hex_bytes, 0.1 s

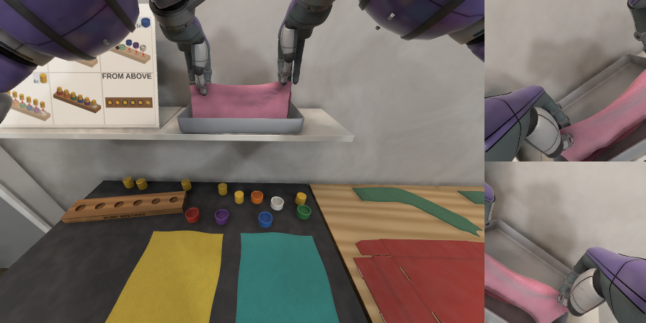R 95 58 411, 0 100 9, 1 -9 100, 0, tips 16 44 122, 18 56 125, 4 48 125, -12 47 122. L -91 80 412, 0 100 8, -1 8 -100, 1, tips 16 -40 122, 21 -55 124, 4 -58 124, -13 -54 122. Base. Head 0 35. Camera 536, 0 57 82, 100 0 0

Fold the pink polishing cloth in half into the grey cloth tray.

8007FF809800800800FFF800800800800800800800800800800800800800803806800800800FF8800800800800800800800800800800800800800800800800800
